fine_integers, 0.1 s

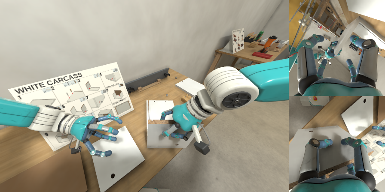R 338 -77 164, 7 40 -92, 67 66 33, 35, tips 0 -24 122, 23 0 122, 0 25 123, -24 0 123. L 307 111 162, -10 -95 -30, 20 27 -94, 86, tips 0 50 123, 49 0 123, 0 -50 123, -50 0 123. Base. Head 2 42. Camera 160 3 481, 74 3 -67, 3 -100 0
33848,-7746,16383,-11021,-27835,-6124,3487,0,-2362,12187,2340,0,12243,0,2465,12291,-2415,0,12280,30736,11106,16192,3449,24696,-18356,8586,0,4969,12304,4926,0,12341,0,-4957,12319,-4997,0,12337,0,0,0,342,7332

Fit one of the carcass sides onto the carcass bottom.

33853,-7772,16353,-11023,-27842,-6117,5383,0,-3233,12294,3187,0,12326,0,3352,12263,-3283,0,12283,30722,11105,16197,3449,24695,-18357,8592,0,4923,12289,4989,0,12274,0,-4913,12286,-4961,0,12337,0,-1,2,339,7328
